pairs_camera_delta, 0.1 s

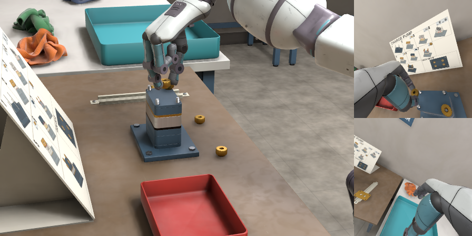R 55 -594 1700, -1 92 40, -99 4 -12, 119, tips 21 -14 152, 30 130 154, 6 130 155. L -23 -81 1218, -1 92 40, 72 -26 64, 7, tips 22 -39 153, 23 -77 155, 9 -55 79. Camera 585, 1 -92 -40

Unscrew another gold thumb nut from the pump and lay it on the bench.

R: position x=+1 y=+0 z=-1 rotation rx=+0.1 ry=+0.0 rz=+0.1 | L: position x=+37 y=-8 z=+11 rotation rx=+0.3 ry=+9.3 rz=+3.8 grip=-7 thumb thumb_x=+2 thumb_y=-16 thumb_z=-4 index index_x=+2 index_y=+15 index_z=-5 middle middle_x=+0 middle_y=+0 middle_z=+0
